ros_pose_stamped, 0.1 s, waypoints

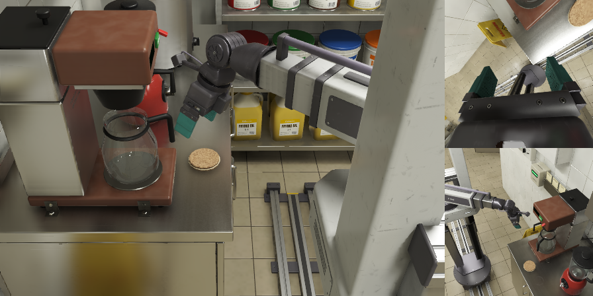R 379 428 303, 0 37 -93, 86 -48 -19, 92. Camera -486 386 930, 77 -1 -63, -2 -100 0
pose: {position: {x: 0.3787, y: 0.4275, z: 0.3029}, orientation: {x: -0.856, y: -0.482, z: -0.091, w: 0.162}}
gripper: {position: 0.0918}

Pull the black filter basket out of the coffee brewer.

pose: {position: {x: 0.4387, y: 0.4264, z: 0.3129}, orientation: {x: -0.766, y: -0.597, z: -0.151, w: 0.184}}
gripper: {position: 0.0742}
